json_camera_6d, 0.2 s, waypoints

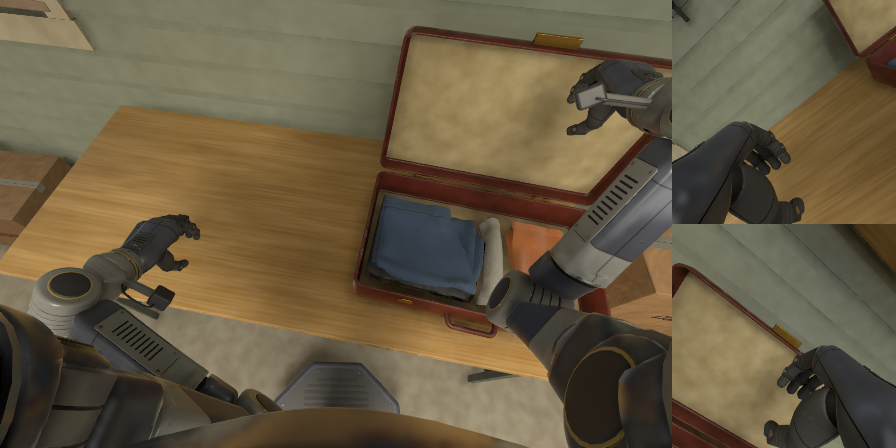R 400 -184 520, 8 15 99, 21 -97 13, 41, tips 15 19 124, 21 75 126, 4 75 125, -12 75 122, -28 77 109. L -297 50 628, 6 26 96, -22 95 -24, 42, tips 15 -18 124, 21 -75 125, 4 -76 125, -12 -76 121, -27 -78 109. Base. Head 1 60. Camera 1650, 0 -50 -87
{"right": {"position": [0.400, -0.184, 0.520], "rotation": [-0.975, -0.196, 0.108, 0.210, -0.969, 0.129], "gripper": 0.041, "thumb": [0.015, 0.019, 0.124], "index": [0.021, 0.075, 0.126], "middle": [0.004, 0.075, 0.125], "ring": [-0.012, 0.075, 0.122], "little": [-0.028, 0.077, 0.109]}, "left": {"position": [-0.297, 0.050, 0.628], "rotation": [0.974, 0.195, -0.113, -0.217, 0.946, -0.242], "gripper": 0.042, "thumb": [0.015, -0.018, 0.124], "index": [0.021, -0.075, 0.125], "middle": [0.004, -0.076, 0.125], "ring": [-0.012, -0.076, 0.121], "little": [-0.027, -0.078, 0.109]}, "base": [0.000, 0.000, 0.000], "head": [0.018, 1.048]}

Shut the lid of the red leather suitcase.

{"right": {"position": [0.403, -0.184, 0.521], "rotation": [-0.975, -0.197, 0.105, 0.210, -0.969, 0.129], "gripper": 0.040, "thumb": [0.015, 0.019, 0.124], "index": [0.021, 0.075, 0.126], "middle": [0.004, 0.075, 0.125], "ring": [-0.012, 0.075, 0.122], "little": [-0.028, 0.078, 0.109]}, "left": {"position": [-0.295, 0.049, 0.627], "rotation": [0.974, 0.196, -0.109, -0.218, 0.945, -0.243], "gripper": 0.042, "thumb": [0.015, -0.018, 0.124], "index": [0.021, -0.074, 0.125], "middle": [0.004, -0.076, 0.125], "ring": [-0.012, -0.076, 0.121], "little": [-0.028, -0.078, 0.109]}, "base": [0.000, -0.001, -0.001], "head": [0.020, 1.046]}
